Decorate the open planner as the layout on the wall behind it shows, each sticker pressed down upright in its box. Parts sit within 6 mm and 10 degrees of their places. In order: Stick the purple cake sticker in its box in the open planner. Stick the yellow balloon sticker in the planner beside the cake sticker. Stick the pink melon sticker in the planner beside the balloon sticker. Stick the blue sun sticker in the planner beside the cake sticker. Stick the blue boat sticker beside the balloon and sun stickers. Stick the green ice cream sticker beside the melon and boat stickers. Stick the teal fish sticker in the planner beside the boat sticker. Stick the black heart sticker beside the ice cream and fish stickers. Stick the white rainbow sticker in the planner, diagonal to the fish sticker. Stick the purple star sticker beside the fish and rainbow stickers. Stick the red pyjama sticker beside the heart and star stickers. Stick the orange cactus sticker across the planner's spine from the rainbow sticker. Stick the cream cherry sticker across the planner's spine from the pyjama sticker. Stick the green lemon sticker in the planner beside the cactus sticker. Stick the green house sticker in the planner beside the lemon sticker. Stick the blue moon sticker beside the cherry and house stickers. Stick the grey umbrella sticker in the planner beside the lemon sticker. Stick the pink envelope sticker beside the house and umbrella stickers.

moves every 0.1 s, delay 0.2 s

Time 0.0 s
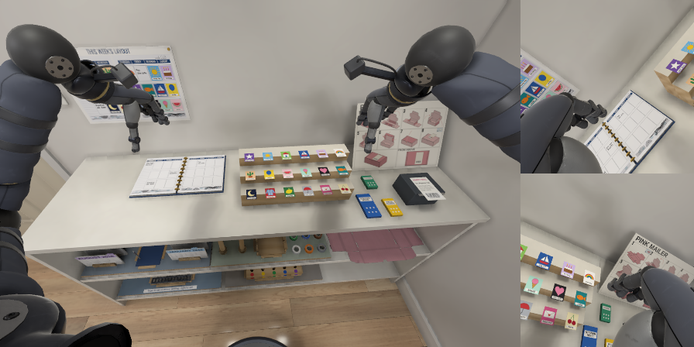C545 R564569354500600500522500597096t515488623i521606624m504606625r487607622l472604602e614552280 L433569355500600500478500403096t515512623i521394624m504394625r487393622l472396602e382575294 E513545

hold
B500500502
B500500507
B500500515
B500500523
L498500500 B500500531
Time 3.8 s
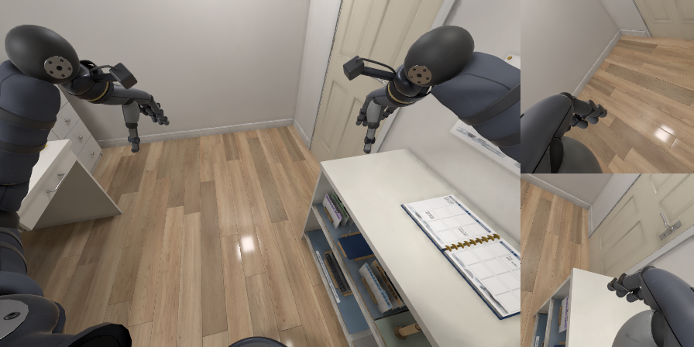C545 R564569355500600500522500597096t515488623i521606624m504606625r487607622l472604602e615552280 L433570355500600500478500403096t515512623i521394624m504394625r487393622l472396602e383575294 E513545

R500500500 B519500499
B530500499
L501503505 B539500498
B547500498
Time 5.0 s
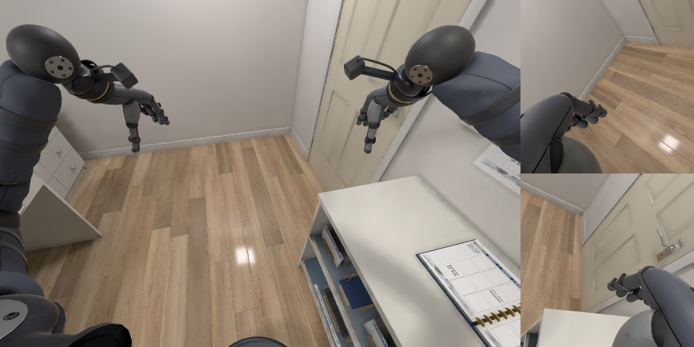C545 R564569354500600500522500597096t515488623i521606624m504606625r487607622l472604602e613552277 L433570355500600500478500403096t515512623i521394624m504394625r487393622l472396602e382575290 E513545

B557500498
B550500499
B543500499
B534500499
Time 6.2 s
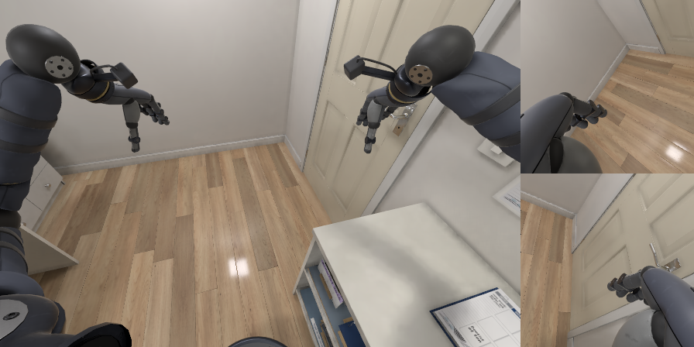C545 R564569355500600500522500597096t515488623i521606624m504606625r487607622l472604602e614552282 L433569355500600500478500403096t515512623i521394624m504394625r487393622l472396602e382575293 E513545

L502499500 B500500455
R501499498 B500500448
L501499499 B500500442
B500500437
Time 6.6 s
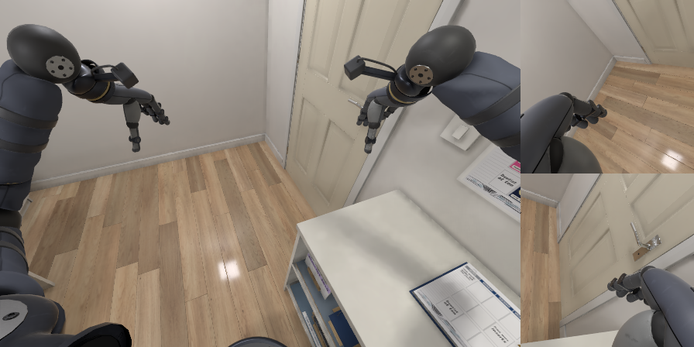C545 R564569354500600500522500597096t515488623i521606624m504606625r487607622l472604602e613552282 L434569355500600500477500403096t515512623i521394624m504394625r487393622l472396602e381575291 E513545

R502501500 B500500432
L501500500 B500500427
B500500423
B500500420
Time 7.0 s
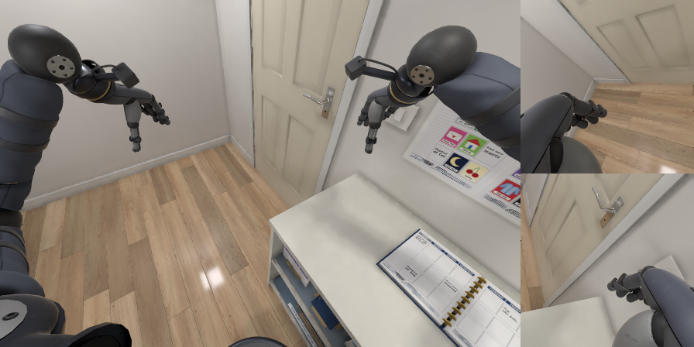C545 R565569354500600500522500597096t515488623i521606624m504606625r487607622l472604602e613552283 L434570355500600500477500403096t515512623i521394624m504394625r487393622l472396602e381575290 E513545

B500500418
B500500416
B500500416
B500500417
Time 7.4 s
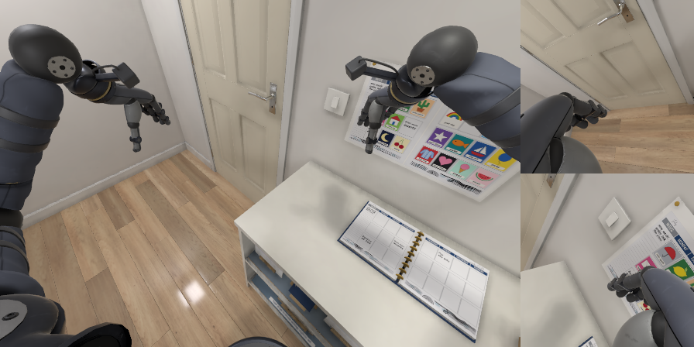C545 R565569354500600500522500597096t515488623i521606624m504606625r487607622l472604602e613552283 L434570356500600500477500403096t515512623i521394624m504394625r487393622l472396602e381575290 E513545

B500500418
B500500420
B500500423
B500500427
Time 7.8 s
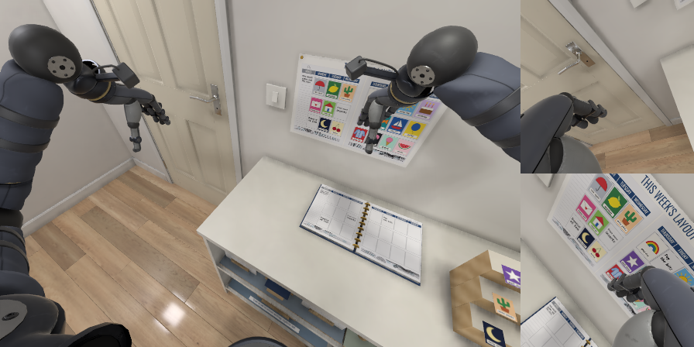C545 R565569354500600500522500597096t515488623i521606624m504606625r487607622l472604602e613552283 L434570356500600500477500403096t515512623i521394624m504394625r487393622l472396602e381575290 E513545

B500500431
B500500436
B500500442
R499499500 B500500448
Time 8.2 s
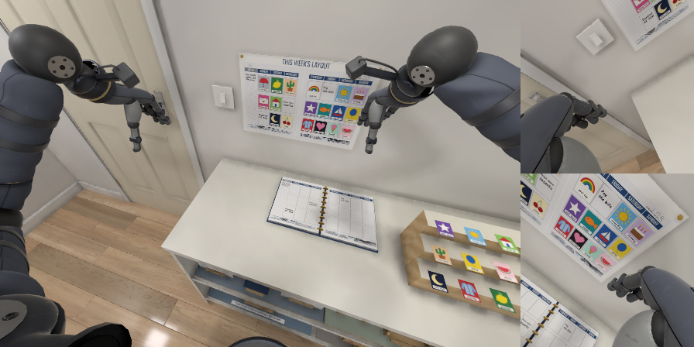C545 R564569354500600500522500597096t515488623i521606624m504606625r487607622l472604602e613552283 L434569356500600500477500403096t515512623i521394624m504394625r487393622l472396602e381575291 E513545

B500500455
B500500463
R499500500 L498500499 B500500471
B500500479
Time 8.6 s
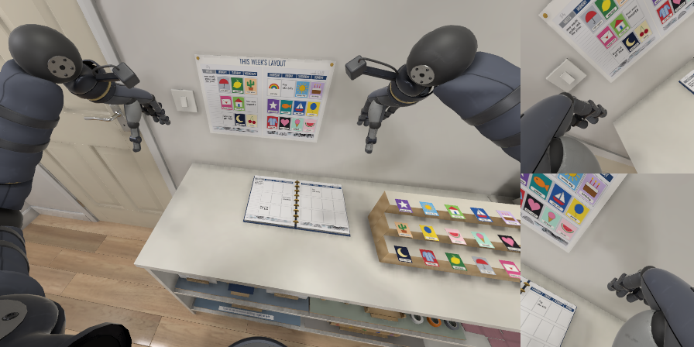C545 R564569354500600500522500597096t515488623i521606624m504606625r487607622l472604602e614552282 L434569356500600500478500403096t515512623i521394624m504394625r487393622l472396602e382575292 E513545

R498500500 B500500486
L499500500
hold
hold
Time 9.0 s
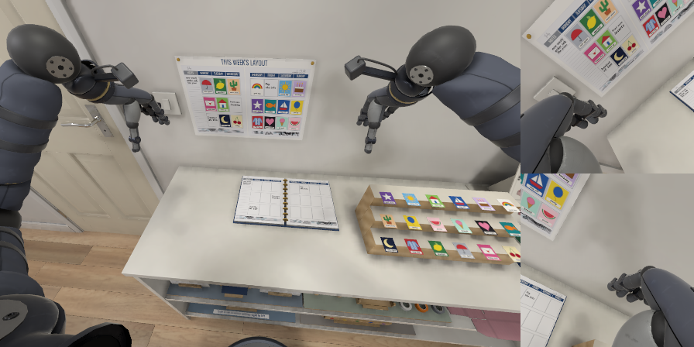C545 R564569354500600500522500597096t515488623i521606624m504606625r487607622l472604602e614552281 L433569355500600500478500403096t515512623i521394624m504394625r487393622l472396602e382575293 E513545

hold
hold
hold
R500502500 L500502500
R500509500e500509500 L500509500e500509500
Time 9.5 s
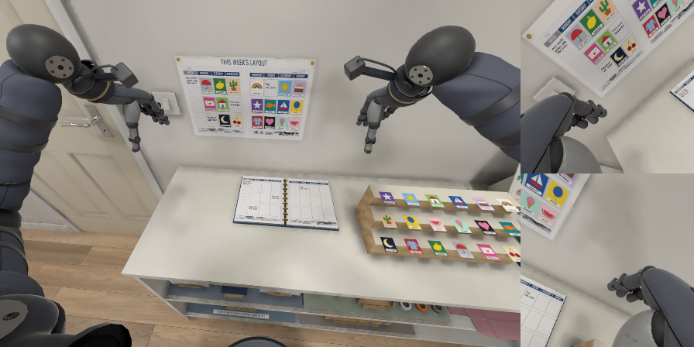C545 R564569354500600500522500597096t515488623i521606624m504606625r487607622l472604602e614552280 L433569355500600500478500403096t515512623i521394624m504394625r487393622l472396602e383575294 E513545

R500517500e500518500 L500517500e500517500
R500524500e501522499 L500523500e499522499
R500526500e501523499 L500526500e499523498
R500525500e501524499 L500525500e499524498
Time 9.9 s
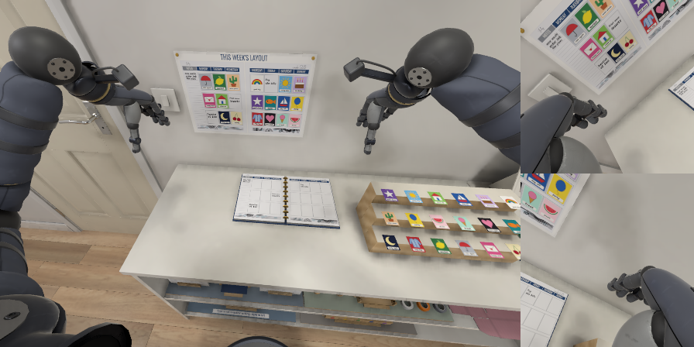C545 R564570355500600500522500597096t515488623i521606624m504606625r487607622l472604602e614551280 L433570355500600500478500403096t515512623i521394624m504394625r487393622l472396602e382574293 E513545

R500521500e500523500 L500521500e500522500
R500516500e499519501 L500516500e502520503
R500509500e499512501 L500509500e502513504
hold
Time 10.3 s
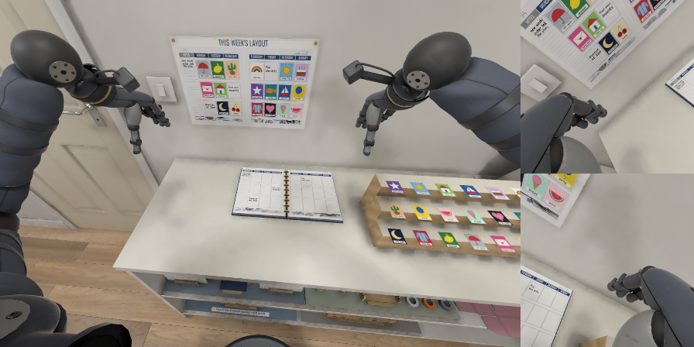C545 R564571355500600500522500597096t515488623i521606624m504606625r487607622l472604602e615552280 L433571356500600500478500403096t515512623i521394624m504394625r487393622l472396602e382574293 E513545

R500499499 L500499499
hold
hold
E499500
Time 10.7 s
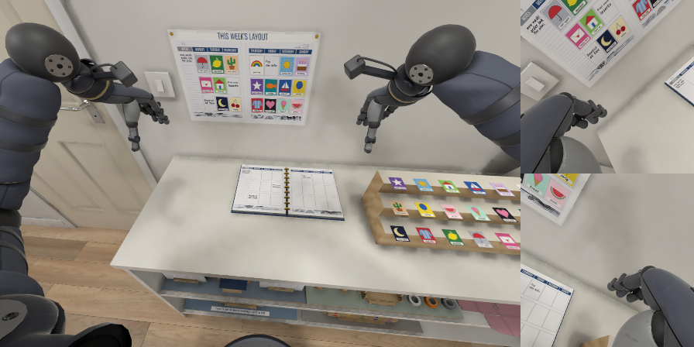C545 R564569354500600500522500597096t515488623i521606624m504606625r487607622l472604602e614552280 L433569355500600500478500403096t515512623i521394624m504394625r487393622l472396602e383575294 E513545

E486498
E460495
E433491
E419490
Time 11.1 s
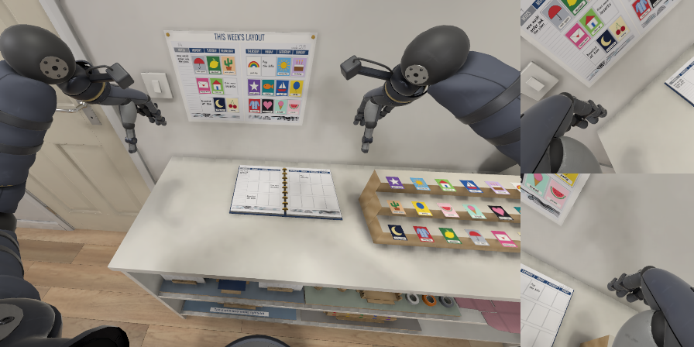C545 R560569356500600500520500598096t515488623i521606624m504606625r487607622l472604602e613552283 L430569353500600500480500402096t515512623i521394624m504394625r487393622l472396602e381575290 E511545

E428491
hold
hold
hold
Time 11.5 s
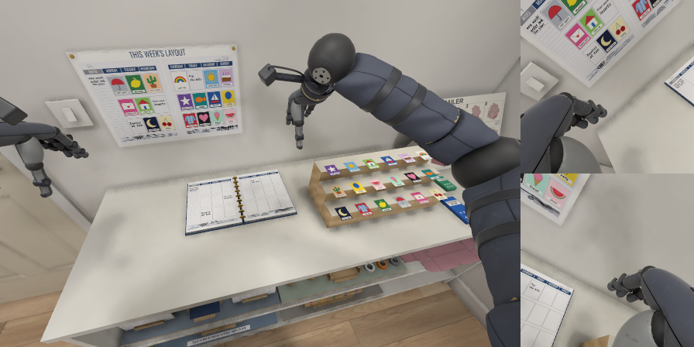C542 R519570368500600500489500599096t515488623i521606624m504606625r487607622l472604602e591553315 L395570326500600500511500401096t515512623i521394624m504394625r487393622l472396602e368576250 E494542

hold
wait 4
Ri499500500m500490500r500497501
Ri497500500m500466493r500476499l501488505
Ri495500500m501445471r501442481l505457504
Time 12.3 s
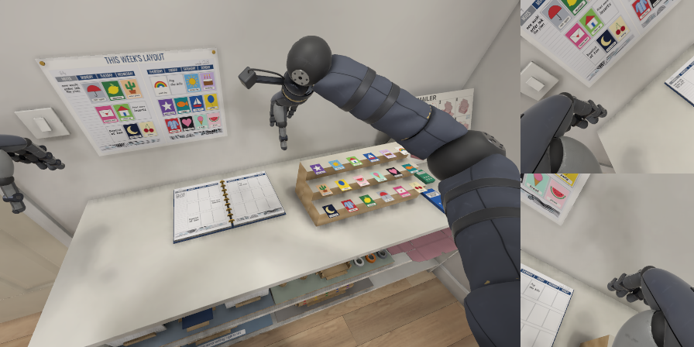C542 R513570369500600500484500599096t515488623i521606624m504606625r487607622l472604602e587553319 L391570321500600500516500401096t515512623i521394624m504394625r487393622l472396602e367576244 E491542

Ri495500500m502451457r502440455l507437480
Rm502474462r502463451l505450456
Rm501492480r501489468l503479458
Rm500498493r501499489
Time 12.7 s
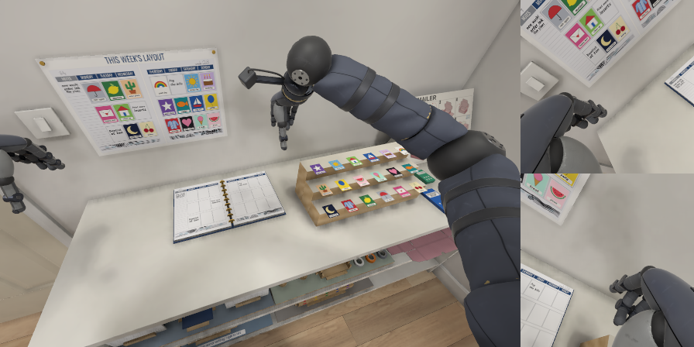C542 R513570368500600500484500599075t515488623i517605624m505551598r488550602l476560605e587553319 L391570321500600500516500401096t515512623i521394624m504394625r487393622l472396602e367576244 E491542

Rm500500495l500502493
Rm500500496r501500498l500501497 Lt501500500i500499500
Rr500501495l500500497 Lt520488503i501493497m500496500r500499500
Lt550458495i502483492m500486497r499491497l499498499
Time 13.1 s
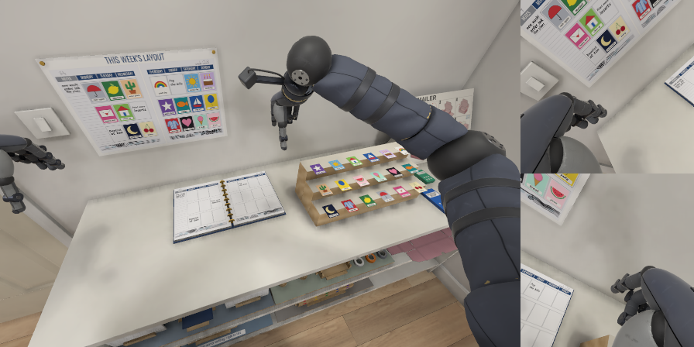C542 R513570368500600500484500599072t515488623i515605624m506543577r490539571l479539563e587553319 L391570321500600500516500401096t515512623i521394624m504394625r487393622l472396602e367576244 E491542

Lt558429477i504469479m500466488r498484494l495492495
Lt533412458i505470478m500466485r496471483l491486489
Lt494423456m500472482l491486486
Lt479452471m500485487r498485489
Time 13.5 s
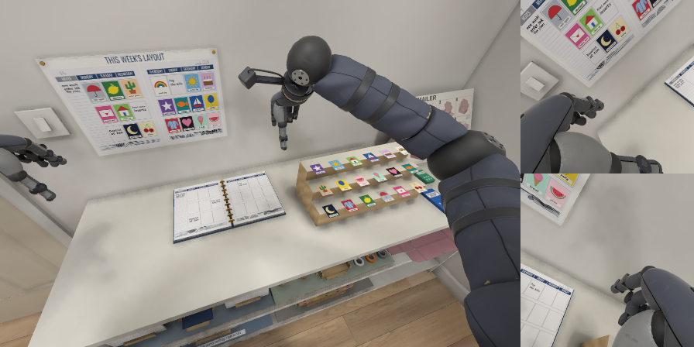C542 R513570369500600500484500599072t515488623i515605624m506543575r490540566l479539560e587553319 L391570321500600500516500401082t564475619i523378617m504377622r487384619l470393601e367576244 E491542

Lt483480487i500498498l497496495
Lt493497500i500504504m500509508r500501501
Lt495508511i501514512m501559524r501527515l500509507
Lt489515516i502524517m501602498r504580509l506548514
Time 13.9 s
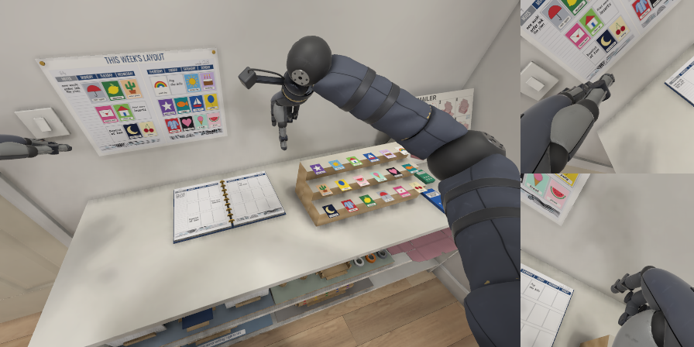C542 R513570368500600500484500599072t515488623i515605624m506543575r490540566l479539560e587553319 L391570321500600500516500401030t560398575i527359600m504348603r483360603l462381590e367576244 E491542

Lt480520515i503519513m501594454r506597469l514577489
Lt480516509i502512507m503551439r505567442l515567458
Lt485507502i500509504m501511461r503524451l513531453
Lt494503501
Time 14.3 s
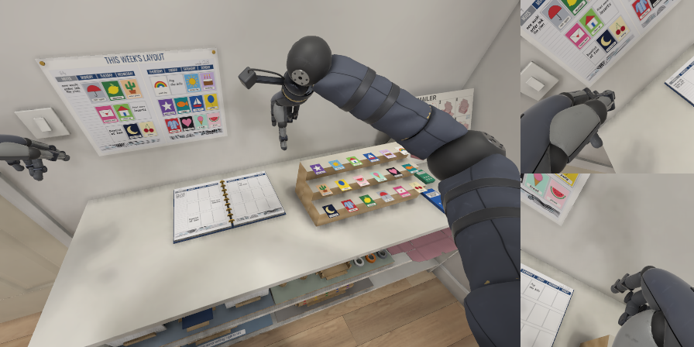C542 R513570368500600500484500599072t515488623i515605624m506543575r490540566l479539560e587553319 L391570321500600500516500401000t547412591i529381617m505449604r488440612l465433605e367576244 E491542

Lt499502501m500499496r500500495l500500493
Li500502501r500499495l500499496
Ll500498496
Lt500501500
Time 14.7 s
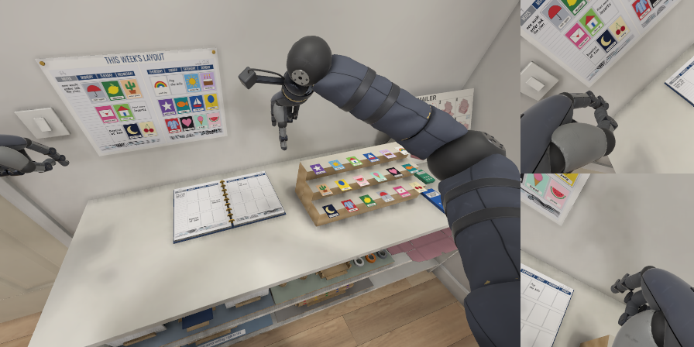C542 R513570369500600500484500599072t515488623i515605624m506543575r490540566l479539560e587553319 L391570321500600500516500401000t533420594i529389621m506460565r490464563l478464558e367576244 E491542

Lt499501500
hold
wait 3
R500500500500501501500
R500501501499502503500
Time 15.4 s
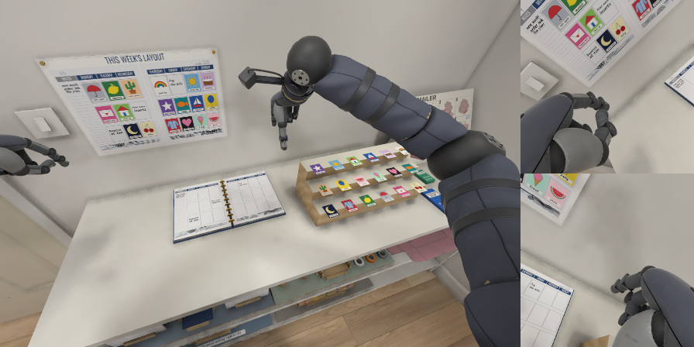C542 R513570369500600500484500599072t515488623i515605624m506543575r490540566l479539560e587553319 L391570321500600500516500401000t533422595i529390621m506459564r490463559l478462554e367576244 E491542

R500502501498504505500
R500503502497506507500
R500504503496508509500e505503498
R500504504495510511500e507502497
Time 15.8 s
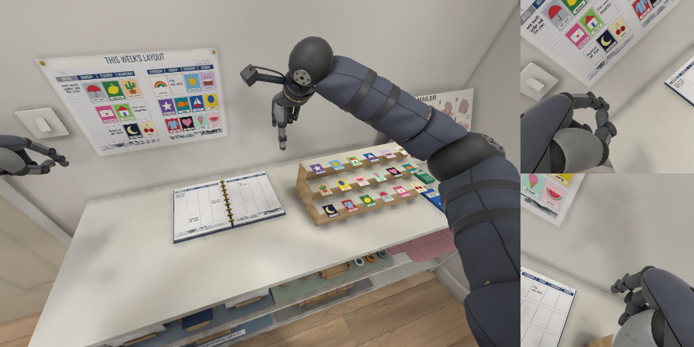C542 R512571369495600498489501599072t515488623i515605624m506543575r490540566l479539560e587554318 L391570321500600500516500401000t533422595i529390621m506459564r490463559l478462554e367576244 E491542

R501504504495512513500
R500505505494514515500
R501505506492515517500e508507496
R502505507491517518500e510505495
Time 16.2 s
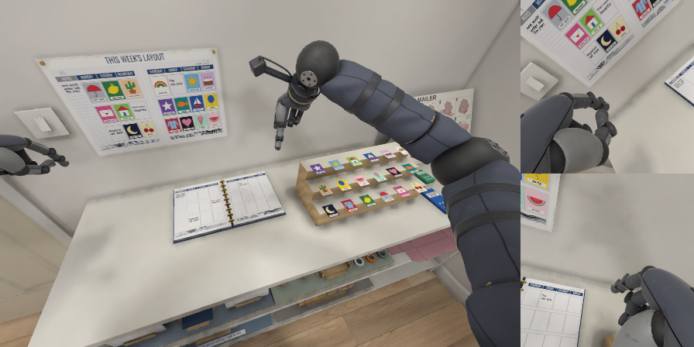C542 R512572370477597493504508600072t515488623i515605624m506543575r490540566l479539560e590555318 L391570321500600500516500401000t533422595i529390621m506459564r490463559l478462554e367576244 E491542

R503504508490520519500e509507495
R504504509489522521500e508511495
R505504511488523522500e511510493
R508505512487525523500e511509493
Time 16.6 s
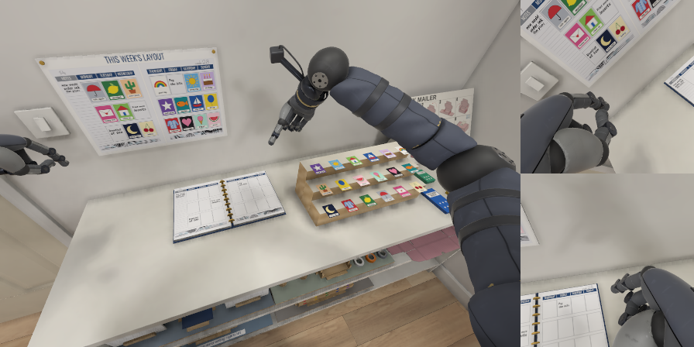C542 R511574374448585491526526593072t515488623i515605624m506543575r490540566l479539560e593559316 L391570321500600500516500401000t533422595i529390621m506459564r490463559l478462554e367576244 E491542

R510503513485527525500e512509492
R512503514484528526500e511511492
R515503516483530526500e512510491
R518504517481531527500e513508490
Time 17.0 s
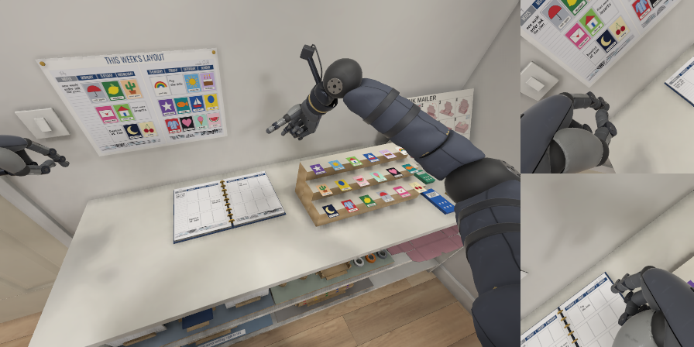C542 R514575379420560501543556570072t515488623i515605624m506543575r490540566l479539560e597563313 L391570321500600500516500401000t533422595i529390621m506459564r490463559l478462554e367576244 E491542

R522504518480532527500e512509490
R525504518479532528500e513509489
R528505517478533529500e513508489
R531506517477534529500e514507487
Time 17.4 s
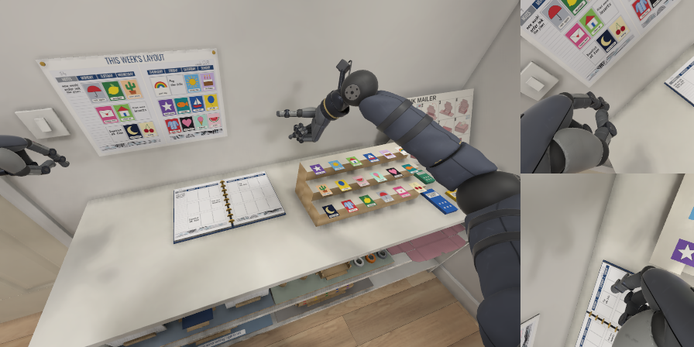C542 R521575388409529530537588529072t515488623i515605624m506543575r490540566l479539560e603567309 L391570321500600500516500401000t533422595i529390621m506459564r490463559l478462554e367576244 E491542

R534507516476534530500
R536509515475534530500
R538509514475533531500
R539509513475533531500
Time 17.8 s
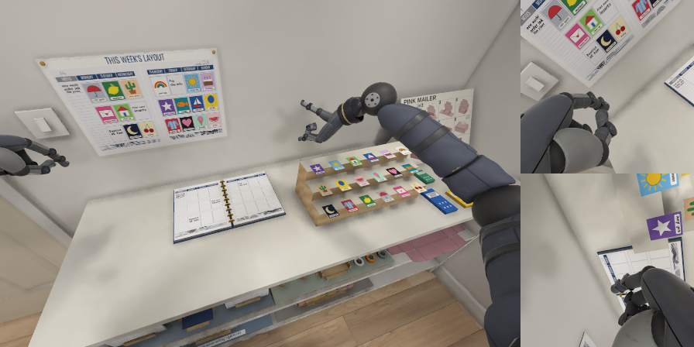C542 R534577396422510562504599490072t515488623i515605624m506543575r490540566l479539560e608570303 L391570321500600500516500401000t533422595i529390621m506459564r490463559l478462554e367576244 E491542

R541510510475533531500
R541510508476532532500e514501485
R541510506477531533500
R540510504477529533500
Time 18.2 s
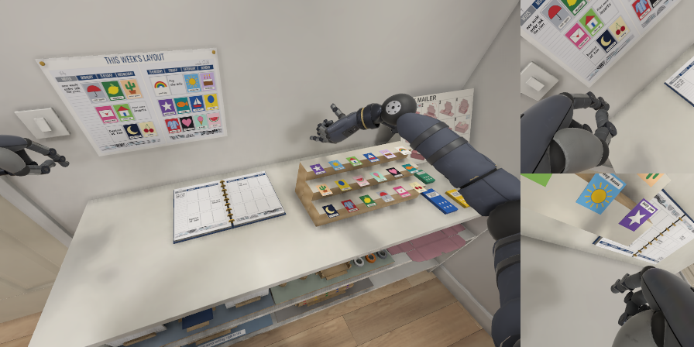C542 R554582403462512592443575466072t515488623i515605624m506543575r490540566l479539560e613573298 L391570321500600500516500401000t533422595i529390621m506459564r490463559l478462554e367576244 E491542

R539509503478528532500
R538507502479527532500
R537505501480526532500
R536505499482525532500
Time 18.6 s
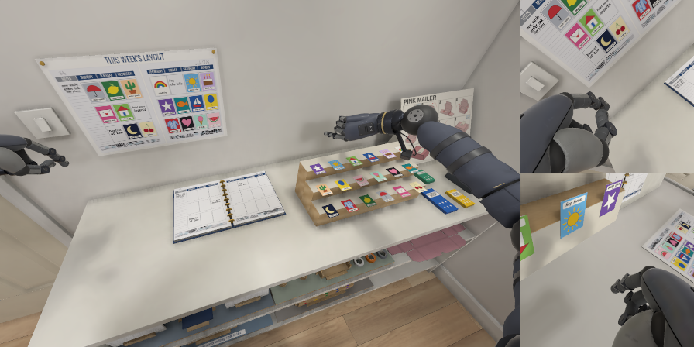C542 R573586405493534594405527483072t515488623i515605624m506543575r490540566l479539560e619574291 L391570321500600500516500401000t533422595i529390621m506459564r490463559l478462554e367576244 E491542

R535503499484524531500
R533501499485522530500
R531500498486520529500e506501489
R530499498488519528500
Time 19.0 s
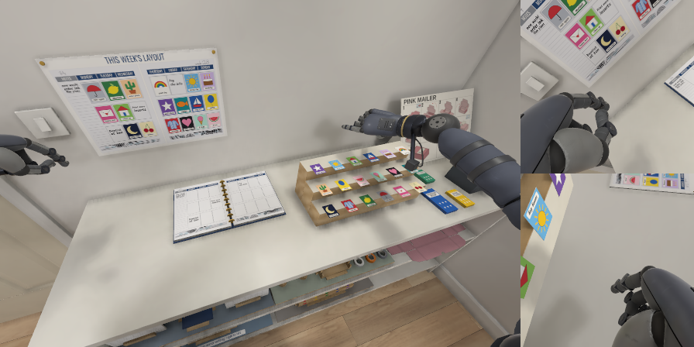C542 R587589405503554584402485514072t515488623i515605624m506543575r490540566l479539560e623573286 L391570321500600500516500401000t533422595i529390621m506459564r490463559l478462554e367576244 E491542

R528498498490518526500
R526497498491517525500
R524497498493515523500
R523496499494513521500
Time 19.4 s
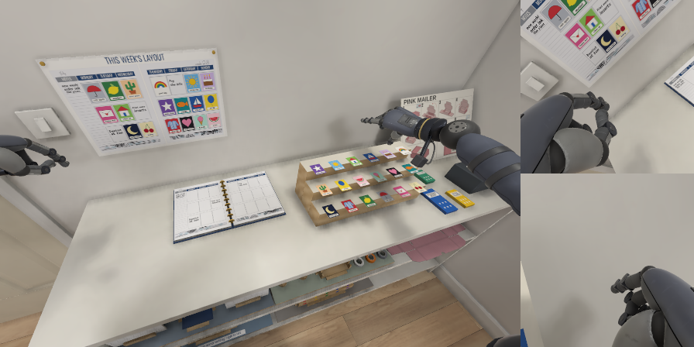C542 R601589403498571570428450548072t515488623i515605624m506543575r490540566l479539560e626572281 L391570321500600500516500401000t533422595i529390621m506459564r490463559l478462554e367576244 E491542

R520495499495511519500e503500494
R518496499496510517500e502502494
R516497498497509514500
R514496499498508512500
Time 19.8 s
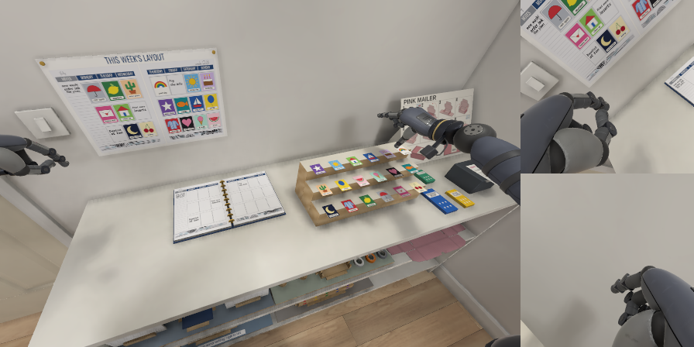C542 R610587402488575565457437564072t515488623i515605624m506543575r490540566l479539560e628571278 L391570321500600500516500401000t533422595i529390621m506459564r490463559l478462554e367576244 E491542

R511496499498506510500
R508497499498504507500
R505498499499503504500
R503499500500501502500
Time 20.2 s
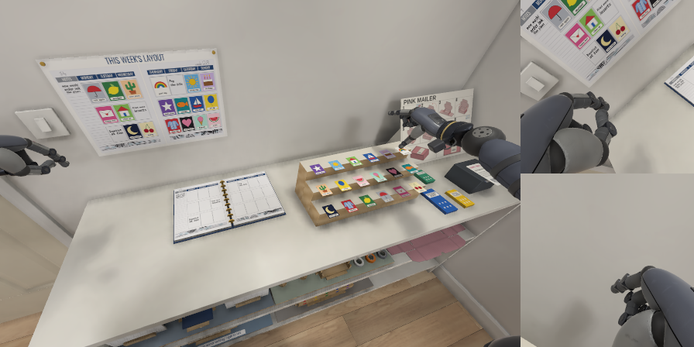C542 R616586402482575564475433570072t515488623i515605624m506543575r490540566l479539560e629571276 L391570321500600500516500401000t533422595i529390621m506459564r490463559l478462554e367576244 E491542

R501500500500500501500
hold
hold
hold
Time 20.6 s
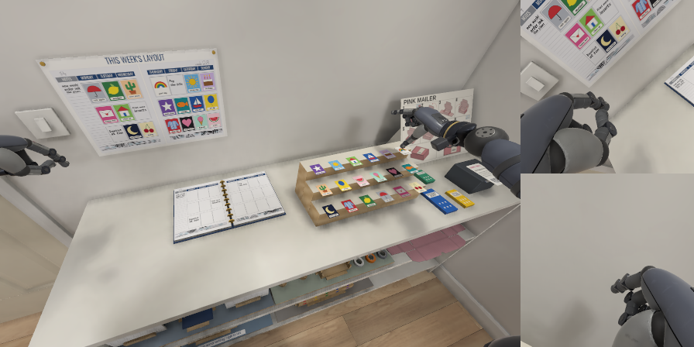C542 R617586402480574564478433571072t515488623i515605624m506543575r490540566l479539560e629570276 L391570321500600500516500401000t533422595i529390621m506459564r490463559l478462554e367576244 E491542

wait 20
Rt500501500i500498501 L501501501
R500502499t500509502i500485502 L507503506500501500500e500498503
R500503498t500512501i500483501 L514507512500503500500e501498507
R501504497t500515501i500487500 L523512520500505500500e505502516
R502505497t500511500i500490500 L532517527501507500500e512511526
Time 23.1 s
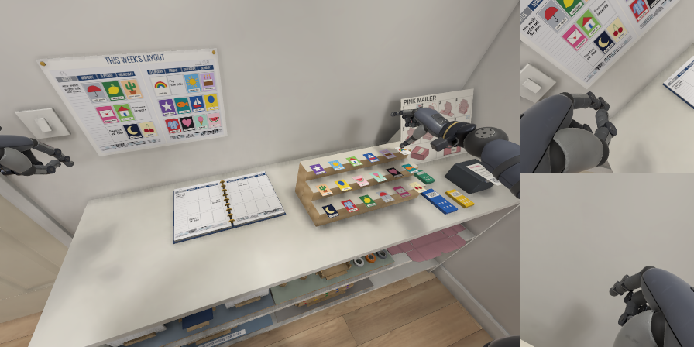C542 R617586402480574564478433571062t515493624i515596626m506543575r490540566l479539560e629570276 L393571322500600500514500401000t533422595i529390621m506459564r490463559l478462554e367576245 E491542

R502505498t500511500i500487500 L537519531501508500500
R501505498t500512500i500488500 L538520532501509500500
R501505496t500511500i500488500 L538521533501509500500
R501506494t500510500i500488500 L538521532501508500500
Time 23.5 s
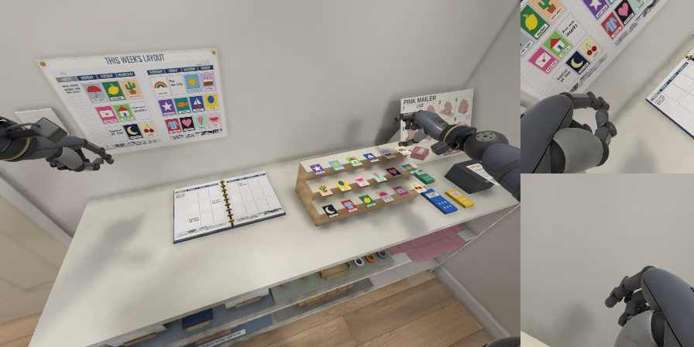C542 R617588400480574564478433571038t515508625i515579625m506543575r490540566l479539560e629571274 L407579334500600500504500400000t533422595i529390621m506459564r490463559l478462554e372579255 E491542

R502508493t500509500i500489500 L538522532501508500500
R503508492t500509500i500494500 L538522532501508500500
R503509492t500507500i500499500 L538522532501508499500
R503509492t500504499i500494499m500500499l500500499 L537523531501508499500
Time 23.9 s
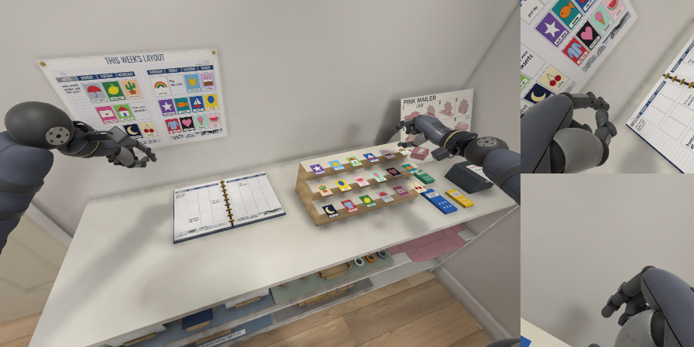C542 R618591398480574564478433571019t515521625i515566626m506543575r490540566l479539560e630571272 L423588348500600501491501400000t533422595i529390621m506459564r490463559l478462554e381585268 E491542

R502509492t500503500i500499500m500501500l501500500 L537524531501509500500
R502509492t500502499i500497499 L537524531501509500500
R502509492t500507499i501495499m500500499r500500499l500500499 L537525531501508500500
R502508493t500502500i500501500m500499500r500500501l499500500 L536526530501508500500
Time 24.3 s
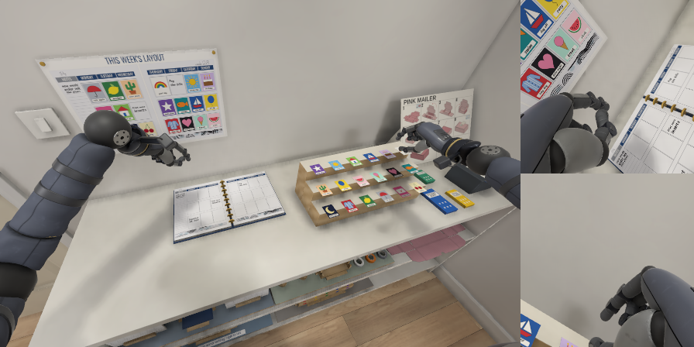C542 R619595394481574564478433571011t515527624i515563625m506544574r490540566l479539559e631572269 L440598362500600501478501402000t533422595i529390621m506459564r490463559l478462554e393589279 E491542

R502508494 L536527529501508499500
R502508494m500500501r500500501l500500501 L535528529501508499500
R501508494 L535529529501508500500
R501507494 L535530529501508500500
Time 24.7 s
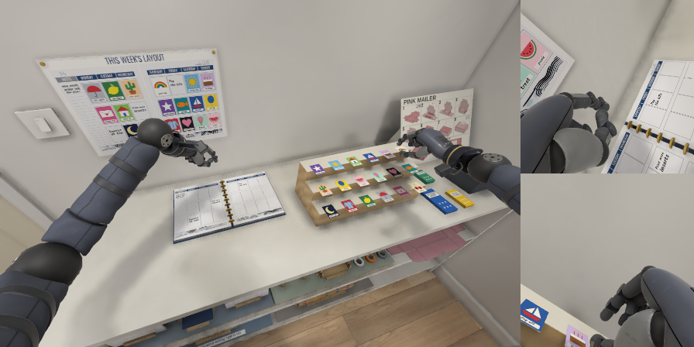C542 R620599392481574564478433571008t515529624i516563625m506543574r490540566l478539559e632573266 L456610375501600501466502406000t533422595i529390622m506459564r490463559l478462554e406591288 E491542

R501506496 L534532527501508499500
R501506497 L532534525501508499500
R501505499 L529536523502508500500
R500504500 L526536520502508500500
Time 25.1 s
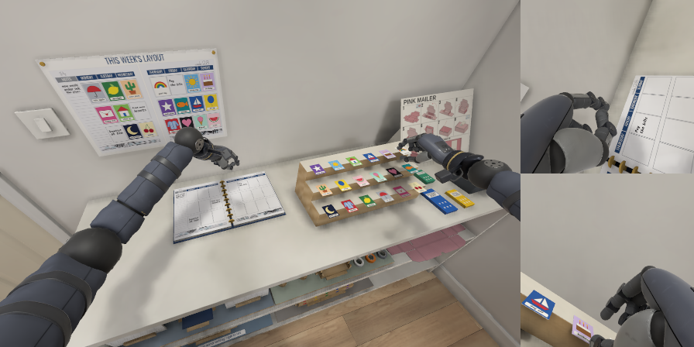C542 R621602390480574564478433571009t515529624i516563625m506544575r490540566l478539560e632574264 L471623387501600501455502411000t533422595i529390622m506459564r490463559l478462554e421591295 E491542

R500503500 L519531513501506499500
R499503500 L511522507501503499500e517495505
R499502500 L504511504
R499502500
